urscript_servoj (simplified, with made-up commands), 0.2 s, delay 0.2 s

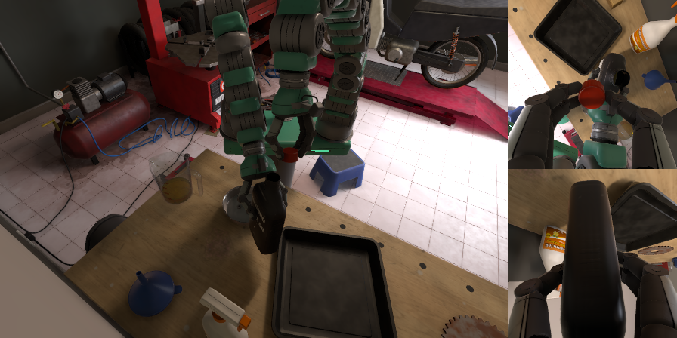R joints -5 1 6 34 1 -3 -113, 639 -129 172, 77 19 -61, -31 95 -9, 49, tips 0 -34 145, 12 33 146, -12 33 146. L joints -23 8 -7 11 3 32 148, 581 -82 328, 29 3 -96, 45 -89 11, 30, tips 0 24 145, 12 -22 146, -12 -22 146. Camera 1034 -179 740, -69 3 -72, 1 100 2
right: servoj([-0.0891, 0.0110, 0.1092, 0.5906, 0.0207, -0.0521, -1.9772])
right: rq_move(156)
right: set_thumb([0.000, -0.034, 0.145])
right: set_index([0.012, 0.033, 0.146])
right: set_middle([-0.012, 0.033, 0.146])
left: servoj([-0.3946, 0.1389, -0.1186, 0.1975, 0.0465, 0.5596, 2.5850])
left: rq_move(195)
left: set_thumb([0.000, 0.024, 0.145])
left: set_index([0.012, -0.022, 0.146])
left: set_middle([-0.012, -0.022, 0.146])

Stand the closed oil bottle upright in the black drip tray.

right: servoj([-0.2529, 0.0144, 0.0255, 0.5883, 0.1223, -0.0611, -1.8569])
right: rq_move(186)
right: set_thumb([0.000, -0.003, 0.134])
right: set_index([0.012, 0.007, 0.139])
right: set_middle([-0.012, 0.007, 0.139])
left: servoj([-0.3865, 0.1238, -0.1129, 0.2214, 0.0435, 0.5428, 2.5678])
left: rq_move(225)
left: set_thumb([0.000, -0.005, 0.133])
left: set_index([0.012, 0.003, 0.135])
left: set_middle([-0.012, 0.003, 0.136])
